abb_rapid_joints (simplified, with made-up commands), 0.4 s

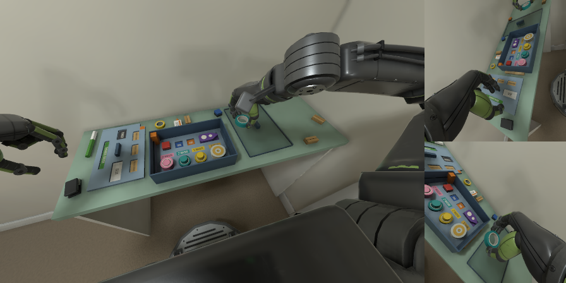R joints 117 64 -91 140 79 -82 60, 368 -190 979, 7 -11 -99, 96 29 3, 37, tips 15 20 124, 24 72 125, 7 73 125, -10 42 56, -22 42 51. L joints 48 79 -11 127 106 -87 3, 338 280 1004, -1 1 -100, -71 70 1, 35, tips 15 -22 124, 24 -71 125, 6 -72 125, -10 -40 66, -22 -39 59. Torso joints 304. Base. Head -15 52. Camera 93 -20 1266, 60 -17 -79, -27 -96 0
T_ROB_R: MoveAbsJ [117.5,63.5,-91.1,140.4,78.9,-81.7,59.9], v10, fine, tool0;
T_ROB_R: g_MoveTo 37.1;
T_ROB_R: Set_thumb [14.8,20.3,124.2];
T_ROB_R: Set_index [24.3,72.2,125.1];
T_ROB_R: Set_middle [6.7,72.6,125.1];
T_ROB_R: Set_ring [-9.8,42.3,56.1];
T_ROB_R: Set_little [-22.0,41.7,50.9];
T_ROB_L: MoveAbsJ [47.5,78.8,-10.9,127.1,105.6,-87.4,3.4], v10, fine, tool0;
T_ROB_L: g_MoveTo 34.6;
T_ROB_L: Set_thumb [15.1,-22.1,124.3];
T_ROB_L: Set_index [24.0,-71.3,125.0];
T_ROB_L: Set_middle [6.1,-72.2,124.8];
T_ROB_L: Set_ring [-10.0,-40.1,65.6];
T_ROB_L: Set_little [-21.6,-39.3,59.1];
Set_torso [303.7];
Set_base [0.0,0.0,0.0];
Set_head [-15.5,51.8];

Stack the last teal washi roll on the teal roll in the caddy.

T_ROB_R: MoveAbsJ [115.3,45.4,-90.9,136.0,77.2,-74.7,62.0], v300, fine, tool0;
T_ROB_R: g_MoveTo 22.4;
T_ROB_R: Set_thumb [15.6,34.8,121.1];
T_ROB_R: Set_index [22.7,66.1,124.0];
T_ROB_R: Set_middle [6.4,65.7,123.3];
T_ROB_R: Set_ring [-9.9,42.1,55.8];
T_ROB_R: Set_little [-21.5,41.3,51.2];
T_ROB_L: MoveAbsJ [47.5,78.8,-10.8,127.1,105.7,-87.4,3.4], v10, fine, tool0;
T_ROB_L: g_MoveTo 34.7;
T_ROB_L: Set_thumb [15.2,-22.1,124.3];
T_ROB_L: Set_index [24.0,-71.5,125.0];
T_ROB_L: Set_middle [6.2,-72.0,124.7];
T_ROB_L: Set_ring [-10.0,-40.0,65.3];
T_ROB_L: Set_little [-21.3,-39.3,58.5];
Set_base [0.0,-0.1,0.0];
